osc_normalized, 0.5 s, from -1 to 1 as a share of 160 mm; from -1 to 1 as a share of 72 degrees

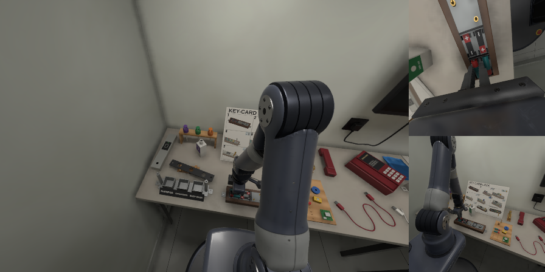R 353 75 48, 0 0 -100, -100 -1 0, 12. Base. Camera 19 168 768, 67 12 -73, 17 -98 0

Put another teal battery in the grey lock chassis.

[-0.001, -0.004, -0.033, 0.000, 0.000, 0.000, 1.00, 0.000, 0.000, 0.000]
